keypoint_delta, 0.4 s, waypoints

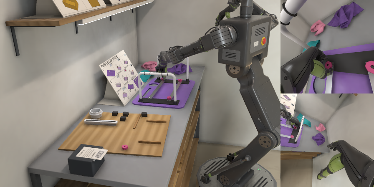R 583 332 2112, 1 100 -1, -70 1 72, 96, tips 15 -12 123, 21 106 124, 4 106 125, -13 107 122, -28 104 102. L 142 700 2088, 1 100 0, 19 0 -98, 15, tips 15 -25 124, 16 -67 125, 7 -45 70, -10 -42 62, -21 -41 56. Base. Camera 742, -2 36 93, 100 5 0

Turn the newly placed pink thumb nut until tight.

R500500500500501501500500501t500500500i500500500r500500500 L500500500498500515503500485t496485497i502515497m500500500r500500498l500500500 B500500500
